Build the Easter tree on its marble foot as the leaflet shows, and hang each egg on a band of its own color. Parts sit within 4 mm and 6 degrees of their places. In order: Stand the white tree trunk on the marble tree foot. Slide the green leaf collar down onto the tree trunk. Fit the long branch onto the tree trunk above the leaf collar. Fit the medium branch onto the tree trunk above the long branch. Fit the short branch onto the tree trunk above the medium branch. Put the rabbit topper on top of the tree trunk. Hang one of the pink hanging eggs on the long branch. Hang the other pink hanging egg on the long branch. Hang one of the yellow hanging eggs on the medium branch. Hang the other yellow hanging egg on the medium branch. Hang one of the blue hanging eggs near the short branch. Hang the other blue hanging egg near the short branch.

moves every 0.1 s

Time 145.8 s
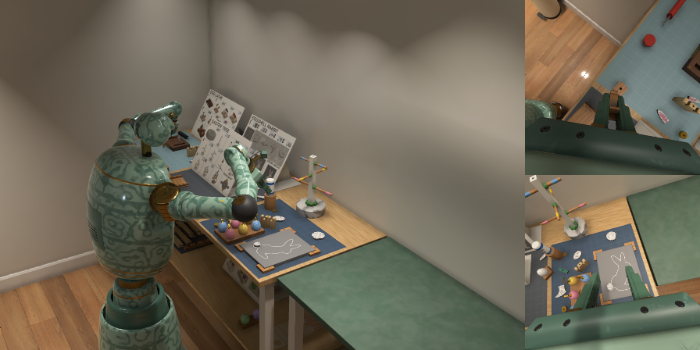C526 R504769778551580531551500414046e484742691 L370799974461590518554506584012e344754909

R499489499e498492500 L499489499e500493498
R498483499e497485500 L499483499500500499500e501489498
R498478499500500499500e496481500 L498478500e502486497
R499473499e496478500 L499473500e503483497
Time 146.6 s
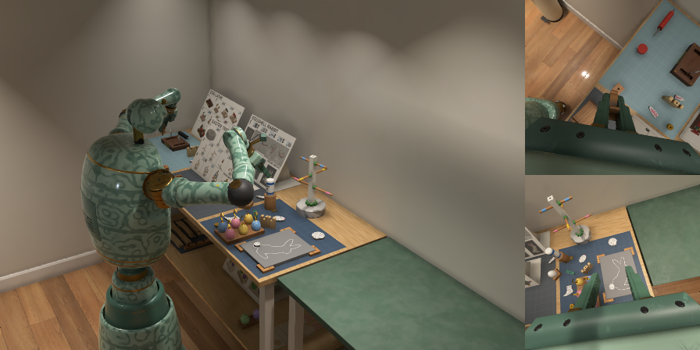C526 R503751777552580531551500414046e481727691 L370782974462591518554506584012e346741907

R499481500e497483499 L499481500e503485497
R500482499e497483499 L499482499e503484497
R500481499e497482499 L499481500e503482497
R500481500e497482500 L500482500e504483497
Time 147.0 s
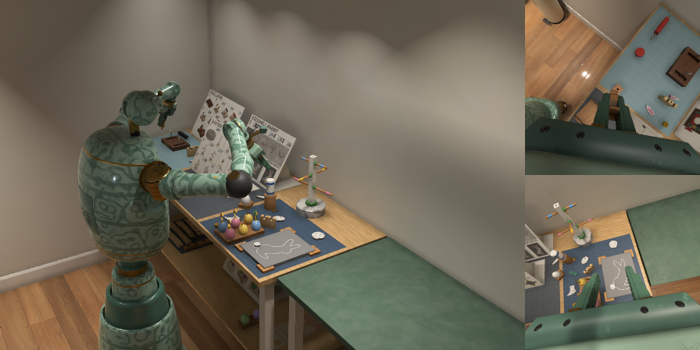C526 R503743777552580531551500414046e480719691 L370773974462591518554506584012e348734906

R500481500e497482500 L500481500e505484497
R500480500e497481500 L500480500e505483497
R499483500e497483500 L500482500e505484497
R500483500e497483500 L500482500e505485497
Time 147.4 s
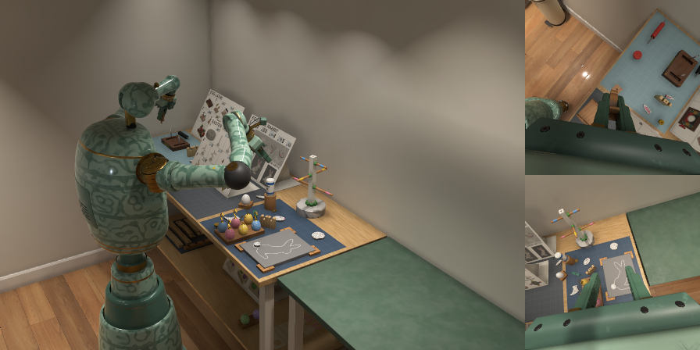C526 R503735777552580531551500414046e478711691 L370765974462591518554506584012e350727905

R501482500e498483500 L501483500e506485497
R500486500e498485500 L500486500e505486497
R500492500500500501500e499490499 L500492500e505492497
R500498500 L500498500e503499499
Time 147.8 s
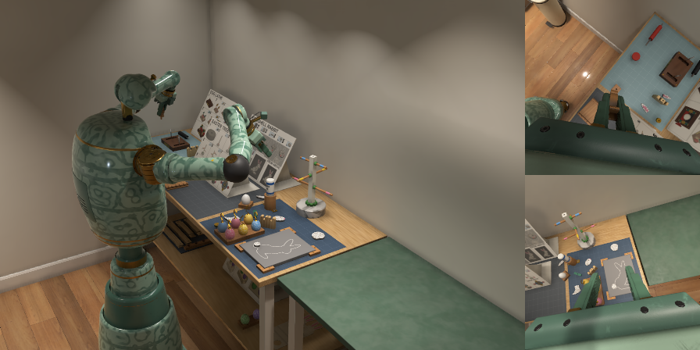C526 R504730777551580531551500414046e478705691 L370760974462591518554506584012e353721904

hold
L500499500
L500498500500500500500
L499498499
